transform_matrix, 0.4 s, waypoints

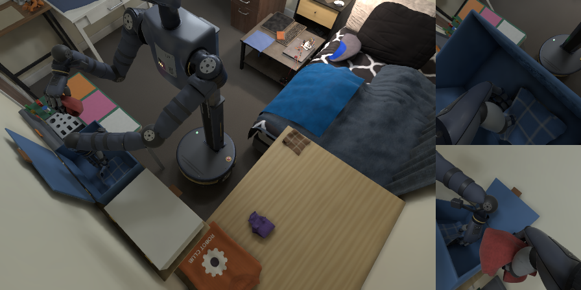R 542 -199 504, 32 20 -93, 78 50 38, 18, tips 14 32 125, 21 65 125, 4 64 125, -13 59 122, -28 61 110. L 593 11 303, 7 55 -83, 10 82 56, 18, tips 15 -31 124, 21 -64 125, 3 -63 125, -12 -61 121, -28 -62 109. Base. Camera 505 690 1310, -30 -32 -90, -68 73 -3
right matrix: -0.535 0.781 0.323 0.542 0.845 0.497 0.198 -0.199 -0.006 0.379 -0.926 0.504; gripper: 0.018; thumb: 0.014 0.032 0.125; index: 0.021 0.065 0.125; middle: 0.004 0.064 0.125; ring: -0.013 0.059 0.122; little: -0.028 0.061 0.110
left matrix: -0.992 0.104 0.073 0.593 0.127 0.824 0.553 0.011 -0.003 0.557 -0.830 0.303; gripper: 0.018; thumb: 0.015 -0.031 0.124; index: 0.021 -0.064 0.125; middle: 0.003 -0.063 0.125; ring: -0.012 -0.061 0.121; little: -0.028 -0.062 0.109
base: 0.000 0.000 0.000

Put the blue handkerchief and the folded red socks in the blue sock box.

right matrix: -0.535 0.781 0.323 0.542 0.845 0.497 0.197 -0.199 -0.006 0.379 -0.926 0.504; gripper: 0.015; thumb: 0.015 0.033 0.125; index: 0.021 0.064 0.125; middle: 0.004 0.062 0.124; ring: -0.013 0.059 0.121
left matrix: -0.993 0.098 0.065 0.593 0.118 0.843 0.524 0.001 -0.003 0.528 -0.849 0.305; gripper: 0.028; thumb: 0.015 -0.024 0.124; index: 0.021 -0.068 0.126; middle: 0.004 -0.069 0.125; ring: -0.013 -0.069 0.121; little: -0.028 -0.071 0.109
